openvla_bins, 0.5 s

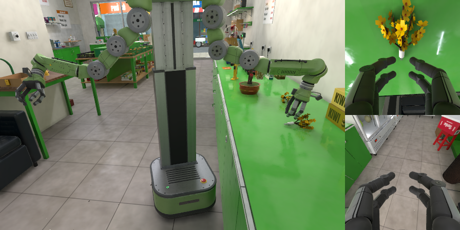R -691 -67 959, 7 87 -49, -100 4 -7, 30, tips 18 -23 147, 18 22 147, -18 23 146, -18 -23 146. L 640 -5 1077, -20 87 46, -31 39 -87, 29, tips 19 22 147, 18 -22 147, -18 -22 146, -18 22 146. Base. Camera 523, -5 -92 -39

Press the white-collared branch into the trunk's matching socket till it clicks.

128 128 128 128 128 128 61 128 128 128 128 128 128 128 128 128 128 128 128 138 154 138 135 120 147 45 128 125 128 128 132 129 128 130 128 128 126 128 128 128 128
